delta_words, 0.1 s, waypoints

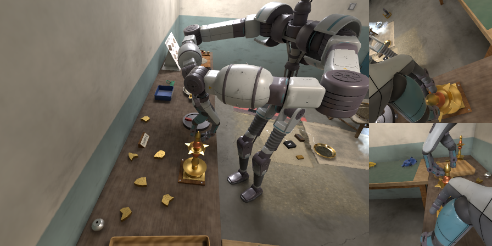R 157 617 868, 57 81 -18, -31 1 -95, 29, tips 21 24 153, 22 92 155, 9 54 93. L 86 580 671, -37 93 -4, -92 -38 -9, 29, tips 22 -30 153, 34 -79 155, 9 -81 155. Base. Camera 839, 2 61 79, 100 -4 0

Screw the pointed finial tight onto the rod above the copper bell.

R right 0 tipaway 0 open 1t500500500i499501499m500500500 L away 2 ccw 29 open 9t500503500i500492500m500495500 B500500500
